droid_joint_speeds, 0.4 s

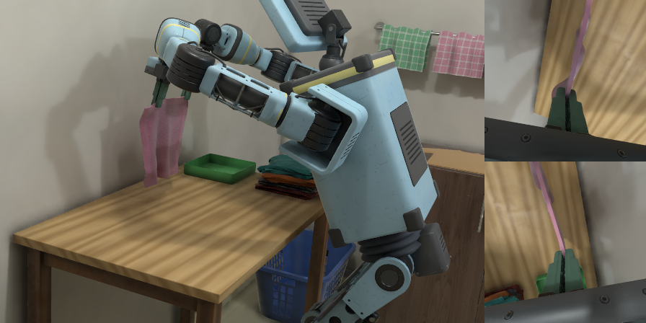R joints 125 17 -73 78 87 -98 -28, 582 -49 1116, 21 14 -97, 98 -2 21, 3. L joints 137 24 -92 83 -85 98 -32, 577 136 1117, 21 10 -97, -98 0 -21, 3. Torso joints 415. Base. Camera -375 1755 1461, 37 -89 -26, -91 -40 8

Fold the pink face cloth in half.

[-0.08, -0.04, -0.05, -0.26, -0.15, 0.14, -0.27, 0.98, -0.12, -0.16, -0.06, -0.31, -0.16, -0.15, -0.15, 0.99, 0.000, 0.000, 0.000, 0.000]
